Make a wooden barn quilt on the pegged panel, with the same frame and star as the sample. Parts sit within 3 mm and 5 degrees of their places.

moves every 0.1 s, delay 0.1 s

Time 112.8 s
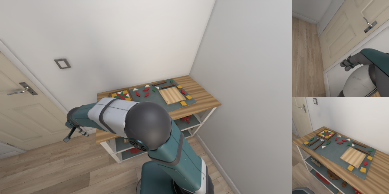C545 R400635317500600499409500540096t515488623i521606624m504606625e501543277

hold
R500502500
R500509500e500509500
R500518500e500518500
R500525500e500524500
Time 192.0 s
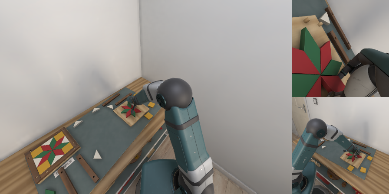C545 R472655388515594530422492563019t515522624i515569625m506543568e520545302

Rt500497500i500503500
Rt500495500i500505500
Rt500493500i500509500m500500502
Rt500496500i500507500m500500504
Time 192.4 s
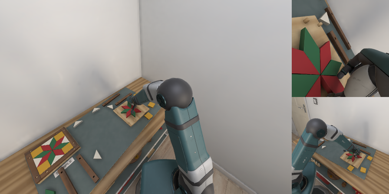C545 R472655388515594530422492563024t515518624i515572625m506543568e520545302

Rm500500505
hold
hold
R501499500
R501492500
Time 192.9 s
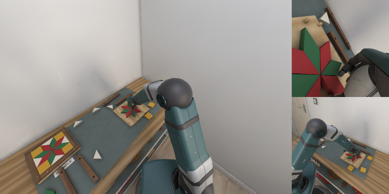C545 R472655388515594530422492563030t515515624i515578625m506543574e520545302

R498484498500499500500m500500501
R484478491500496499500
R468478483500492499500
R453486474501488499500
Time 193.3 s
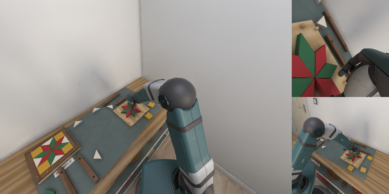C545 R470650386515594530421493561030t515515624i515578625m506543574e521543299

R446495466501486499500
R443500461501485498500
R443500457501485498500
R445500454501485499500
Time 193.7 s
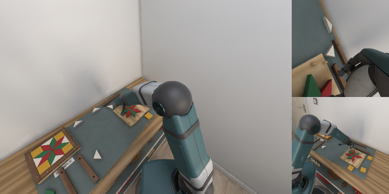C545 R450646374511593534411494545030t515515624i515578625m506543574e515542294

R448500452501485499500
R450500449501485499500
R452500447501485499500
R454500445501485499500
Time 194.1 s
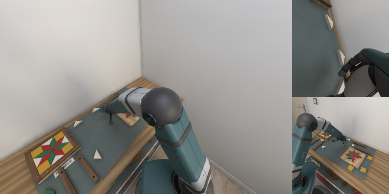C545 R428646355505593537403495524030t515515624i515578625m506543574e508543288

R457501442501485499500
R460501440501485500500
R463500439502485500500
R466500438502485500500
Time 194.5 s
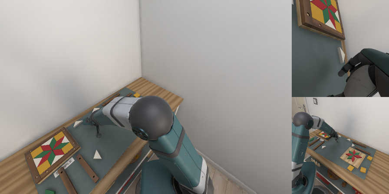C545 R411646333498592539400497503030t515515624i515578625m506543574e502543281

R469500436501485499500
R472500434501485499500
R475500433502485500500
R478500432502485500500
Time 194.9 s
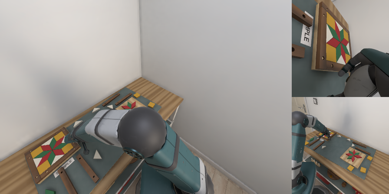C545 R398646308491591541402498481030t515515624i515578625m506543574e498544274

R481500431501485500500
R484500431501486500500
R487500430501486500500
R491502429502485500500
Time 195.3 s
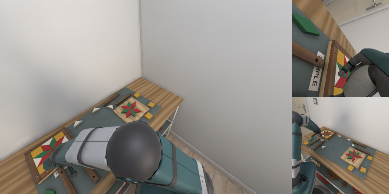C545 R390646280482590540408499461030t515515624i515578625m506543574e495545265

R494506431502486501500
R497518443501489501500
R499528458501492500500
R500523477500495500500
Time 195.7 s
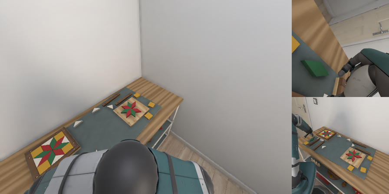C545 R387649254474589538417500444030t515515624i515578625m506543574e492547256

R500510491
hold
hold
hold
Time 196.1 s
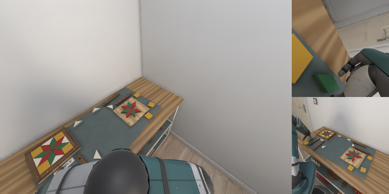C545 R386655248472589537419500441030t515515624i515578625m506543574e489550254

R501506499t500505500i500495500
R501512499499501499500
R500511500t500505500i500495500
Rt500504500i500495500
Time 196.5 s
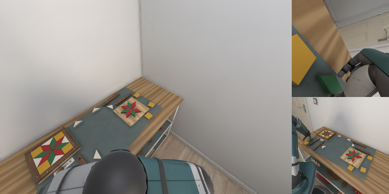C545 R387659248474589537419500441025t515519624i515574625m506543574e487551254

Rt500504500i500495500
Rt500504500i500494500
Rt500504500i500494500
Rt500501500i500498500
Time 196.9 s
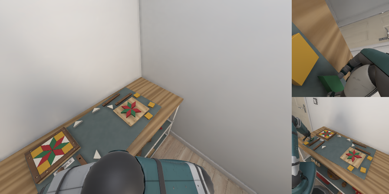C545 R387659248474589537419500442019t515522625i515570626m506543574e487551254

Rt501504499i501496499m500500498
Rm500500497
R499500500496504498500t500506499i500494499m500500497
R499500501492509495500i500494499m500500497
R499500502490512494500m500500497
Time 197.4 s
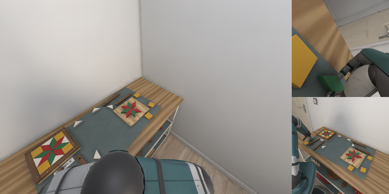C545 R386659248477591535417500445018t515523624i515569626m507543572e487551254

R499499502489513494500
R499500501489514495500
R498500501489514495500
R499500502489515496500
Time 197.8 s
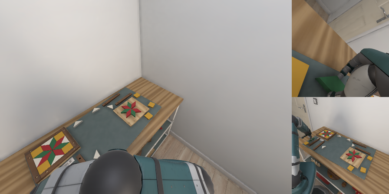C545 R386659248492597522407500464018t514523624i515568626m507543569e486552255

R499499502489515497500
R499500503489515498500
R499500503490515498500
R500500502490515498500
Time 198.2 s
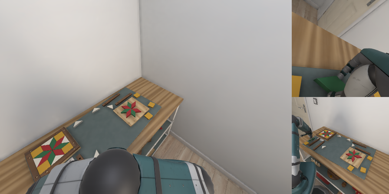C545 R386659249498600509402500483018t514523624i515568626m507543569e485553255

R500500502489515499500
R500500502489515500500
R500500502490515501500
R501500502490515501500
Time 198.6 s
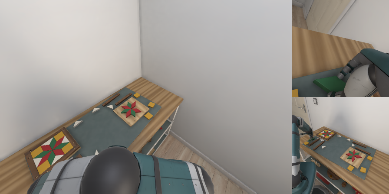C545 R386659249500600494400500504018t514523624i515568626m507543569e485553256

R501500502489515501500
R501500502489515502500
R501500502489514503500
R502500502490513504500t502506499m500501499
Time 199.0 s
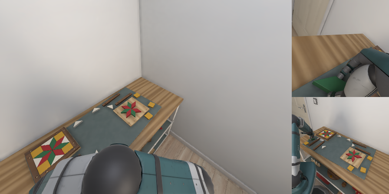C545 R386659249495598479403500525018t514523624i515568626m507543569e486552257

R502501502491512503500
R501501501494508502500
hold
hold
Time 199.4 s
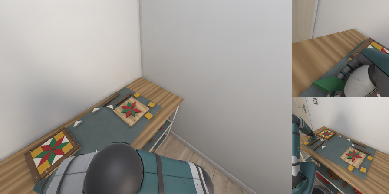C545 R386659249487594470408500539019t515523624i515568626m507544568e487552258

R500489500
R501477503
R502469516500502499500
R503470531500505499500
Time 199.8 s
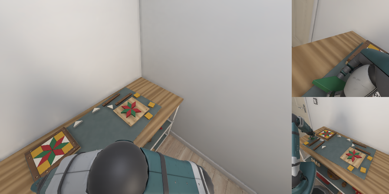C545 R387652252487595470408500540019t516523624i515568626m507544568e490548259

R505479549500509498500
R509490561500511497500
R512498567500511497500
R515500568501511497500
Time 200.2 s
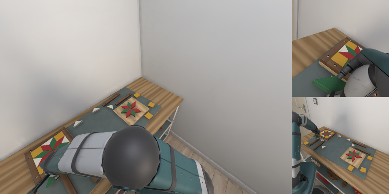C545 R389646271487595472414503551019t516523624i515568626m507544568e494546264

R519500568500512497500t500505499
R522499567500512497500
R525500566500512497500
R527500565500512498500
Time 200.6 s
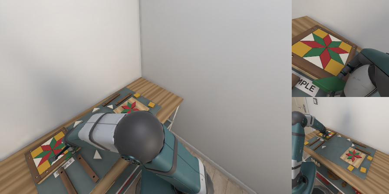C545 R398646301486596474425507566019t516523624i515568626m507544568e498544274

R531500564500512498500
R534499563500512497500
R537499561500512497500
R539500559499512497500
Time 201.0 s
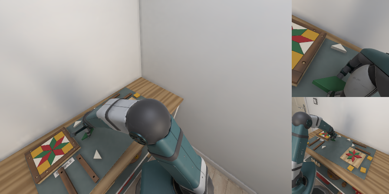C545 R409646323485596476436509577019t516523624i515568626m507544568e501544280

R542500557499512497500
R545500556499512497500
R548500553499512497500t499505499
R550500550499512497500
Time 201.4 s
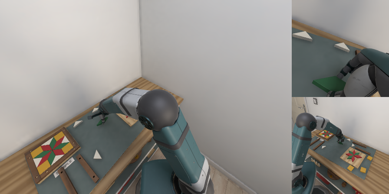C545 R428646348485596477453513587019t515523624i515568626m507544568e509543289

R552500548499512498500
R555500546499513498500
R557500543498513498500
R559499540498513497500
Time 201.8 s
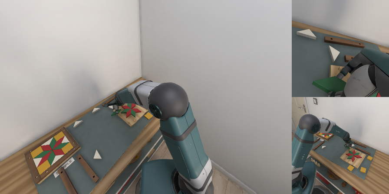C545 R449646366483596478470516594019t514523624i515568626m507544568e516542295

R561500537498512497500
R562500534498512498500
R558504529498511498500
R550507523499510498500
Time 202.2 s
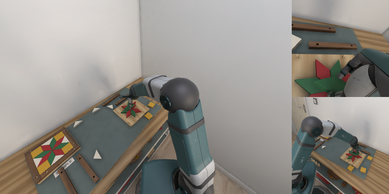C545 R473646380482596478488520597019t514523624i515568626m507544568e523542299

R532508513
R514507505
R503504501500500500500
hold
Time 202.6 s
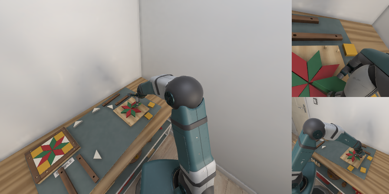C545 R481649383482596478493521598019t514523624i515568626m507544568e526542301

R501500501500500500500
hold
hold
hold
R500501499503504503500
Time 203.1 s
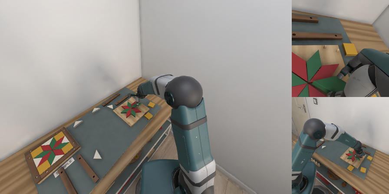C545 R481649383482596478493521598019t514523624i515568626m507544568e526542301

R500503499505506506500
R501506499505505505500
R500508500
R499508500
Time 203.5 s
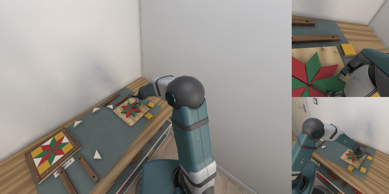C545 R481650384476596484497515599019t514523624i515568626m507544568e526542300

R498505499
R498503499
R498502499
R498501499500500500500
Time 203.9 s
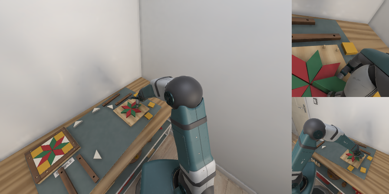C545 R480653383475596485498515599019t514523624i515568626m507544568e525543301

hold
R500499500
hold
hold
hold
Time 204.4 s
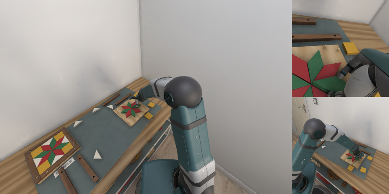C545 R480653383475596485497515599019t514523624i515568626m507544568e525543301

R501501500500501501500
hold
hold
hold
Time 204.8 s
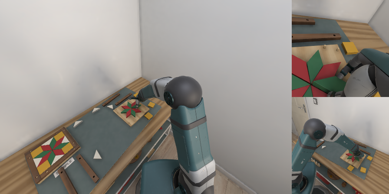C545 R480654383474595485498515599019t514523624i515568626m507544568e525543301

hold
Rt500503500i500497500
Rt499500500i500499500
Rt500498500i500502500
Rt500496500i500504500
Rt500494500i500507500m500500502
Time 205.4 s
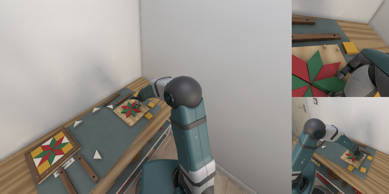C545 R480654383474595485498515599022t514521624i515570626m507544568e525543301

Rt501497500m500499503
Rt501499500i500503499m500499505
Rt501501500
R500496501m500500503
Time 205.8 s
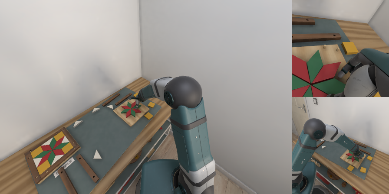C545 R480654383474595485498515599027t515518624i515575625m507543572e525543301

R500490501
R491485502500497499500
R474482505502491498500
R456485509503485496500
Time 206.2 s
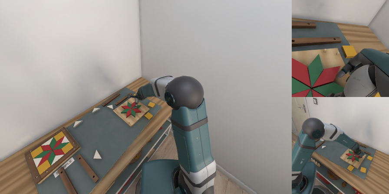C545 R475648384476596485493514599026t515518624i515576625m507543574e524542300

R442492509504481495500
R435498507505479495500
R432500504505479495500
R431500501506479496500
